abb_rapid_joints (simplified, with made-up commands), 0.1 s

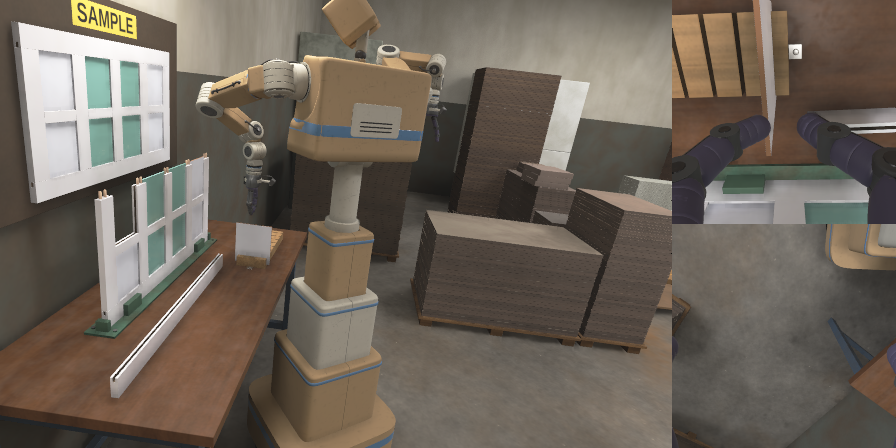R joints 116 2 71 133 84 30 38, 171 -497 1293, 0 0 -100, 0 100 0, 126, tips 0 -74 146, 0 74 147. L joints 73 30 -115 101 -58 -22 123, 306 227 964, 2 -2 -100, -81 59 -2, 16, tips 0 16 146, 0 -16 147. Torso joints 747. Base. Camera -1211 836 1453, 79 -53 -30, -52 -85 11
T_ROB_R: MoveAbsJ [115.8,2.4,71.1,133.2,83.6,30.3,38.3], v10, fine, tool0;
T_ROB_R: g_MoveTo 126.1;
T_ROB_R: Set_thumb [0.0,-74.4,146.1];
T_ROB_R: Set_index [0.0,73.7,146.7];
T_ROB_L: MoveAbsJ [72.8,30.0,-115.2,101.4,-57.7,-21.7,122.5], v10, fine, tool0;
T_ROB_L: g_MoveTo 15.9;
T_ROB_L: Set_thumb [0.0,16.3,145.8];
T_ROB_L: Set_index [0.0,-16.2,146.8];
Set_torso [747.3];
Set_base [0.0,0.0,0.0];

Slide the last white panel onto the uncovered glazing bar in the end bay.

T_ROB_R: MoveAbsJ [115.8,2.4,71.1,133.1,83.6,30.3,38.4], v10, fine, tool0;
T_ROB_R: Set_index [0.0,73.6,146.8];
T_ROB_L: MoveAbsJ [72.1,29.4,-115.3,99.8,-57.0,-21.6,121.5], v80, fine, tool0;
T_ROB_L: g_MoveTo 16.0;
T_ROB_L: Set_thumb [0.0,16.5,145.9];
T_ROB_L: Set_index [0.0,-16.2,146.1];
Set_base [0.2,-0.2,0.0];
